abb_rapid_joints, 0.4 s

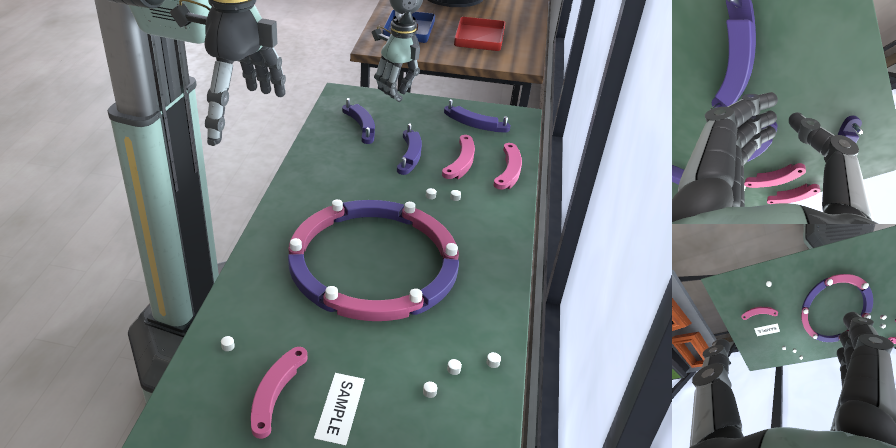R joints 1 136 3 110 -75 44 27, 399 -467 439, 0 0 -100, 0 100 0, 126, tips 0 -75 145, 23 74 147, 0 74 147, -23 74 147. L joints 94 61 -117 123 -69 -10 30, 392 294 90, -1 -1 -100, 50 87 -2, 13, tips 0 15 143, 23 -16 146, 0 -16 146, -23 -16 146. Torso joints 812. Base. Camera 853 -1231 934, -30 72 -62, 92 38 1
T_ROB_R: MoveAbsJ [1.2,136.0,3.3,109.7,-75.0,44.3,26.8], vmax, fine, tool0;
T_ROB_R: g_MoveTo 126.1;
T_ROB_R: Set_thumb [0.0,-75.3,145.1];
T_ROB_R: Set_index [23.0,73.6,146.7];
T_ROB_R: Set_middle [0.0,73.6,146.7];
T_ROB_R: Set_ring [-23.0,73.6,146.7];
T_ROB_L: MoveAbsJ [93.8,60.8,-116.9,123.2,-68.7,-10.2,29.9], vmax, fine, tool0;
T_ROB_L: g_MoveTo 13.3;
T_ROB_L: Set_thumb [0.0,14.8,142.7];
T_ROB_L: Set_index [23.0,-16.3,145.7];
T_ROB_L: Set_middle [0.0,-16.3,146.1];
T_ROB_L: Set_ring [-23.0,-16.3,145.7];
Set_torso [811.7];
Set_base [0.0,0.0,0.0];

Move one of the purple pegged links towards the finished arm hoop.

T_ROB_L: MoveAbsJ [93.6,61.1,-116.7,122.7,-68.8,-10.1,31.5], vmax, fine, tool0;
T_ROB_L: g_MoveTo 21.4;
T_ROB_L: Set_thumb [0.0,20.2,144.7];
T_ROB_L: Set_index [23.0,-19.0,146.4];
T_ROB_L: Set_middle [0.0,-18.6,146.9];
T_ROB_L: Set_ring [-23.0,-18.9,146.4];
